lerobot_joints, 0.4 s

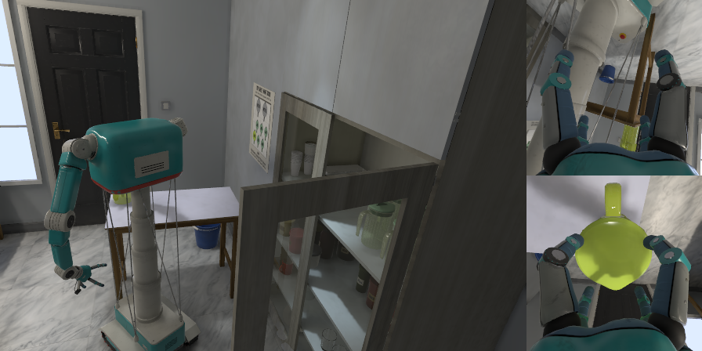R joints 73 28 -85 53 88 -71 21, 566 -185 1010, 0 -1 -100, 95 31 0, 104, tips 0 -60 124, 57 0 123, 0 57 123, -57 0 124. L joints -19 31 -48 46 -31 40 -10, 23 281 684, 24 -68 -69, 18 73 -66, 126, tips 0 73 123, 73 0 123, 0 -73 123, -73 0 123. Torso joints 669. Base. Camera -1491 862 1911, 57 -73 -38, -77 -64 8
{"right_j1.pos": 72.7, "right_j2.pos": 27.6, "right_j3.pos": -84.6, "right_j4.pos": 52.8, "right_j5.pos": 88.0, "right_j6.pos": -70.5, "right_j7.pos": 21.2, "right_grip.pos": 82, "right_thumb_x.pos": 0.0, "right_thumb_y.pos": -59.6, "right_thumb_z.pos": 124.1, "right_index_x.pos": 57.4, "right_index_y.pos": 0.0, "right_index_z.pos": 123.5, "right_middle_x.pos": 0.0, "right_middle_y.pos": 57.3, "right_middle_z.pos": 123.5, "right_ring_x.pos": -57.4, "right_ring_y.pos": 0.0, "right_ring_z.pos": 123.7, "left_j1.pos": -18.7, "left_j2.pos": 31.2, "left_j3.pos": -48.1, "left_j4.pos": 45.7, "left_j5.pos": -31.0, "left_j6.pos": 40.1, "left_j7.pos": -9.8, "left_grip.pos": 100, "left_thumb_x.pos": 0.0, "left_thumb_y.pos": 72.7, "left_thumb_z.pos": 123.1, "left_index_x.pos": 72.8, "left_index_y.pos": 0.0, "left_index_z.pos": 123.1, "left_middle_x.pos": 0.0, "left_middle_y.pos": -72.8, "left_middle_z.pos": 123.1, "left_ring_x.pos": -72.7, "left_ring_y.pos": 0.0, "left_ring_z.pos": 123.1, "t1.pos": 668.8, "forward.pos": 0.0, "left.pos": 0.0, "turn_left.pos": 0.0}

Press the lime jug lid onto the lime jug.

{"right_j1.pos": 72.7, "right_j2.pos": 27.6, "right_j3.pos": -84.6, "right_j4.pos": 52.8, "right_j5.pos": 88.0, "right_j6.pos": -70.5, "right_j7.pos": 21.2, "right_grip.pos": 56, "right_thumb_x.pos": 0.0, "right_thumb_y.pos": -42.8, "right_thumb_z.pos": 123.6, "right_index_x.pos": 31.5, "right_index_y.pos": 0.0, "right_index_z.pos": 121.7, "right_middle_x.pos": 0.0, "right_middle_y.pos": 31.5, "right_middle_z.pos": 121.7, "right_ring_x.pos": -32.1, "right_ring_y.pos": 0.0, "right_ring_z.pos": 121.9, "left_j1.pos": -18.7, "left_j2.pos": 31.2, "left_j3.pos": -48.1, "left_j4.pos": 45.7, "left_j5.pos": -31.0, "left_j6.pos": 40.1, "left_j7.pos": -9.8, "left_grip.pos": 100, "left_thumb_x.pos": 0.0, "left_thumb_y.pos": 72.7, "left_thumb_z.pos": 123.1, "left_index_x.pos": 72.8, "left_index_y.pos": 0.0, "left_index_z.pos": 123.1, "left_middle_x.pos": 0.0, "left_middle_y.pos": -72.8, "left_middle_z.pos": 123.1, "left_ring_x.pos": -72.7, "left_ring_y.pos": 0.0, "left_ring_z.pos": 123.1, "t1.pos": 668.8, "forward.pos": -0.2, "left.pos": 0.0, "turn_left.pos": 0.0}
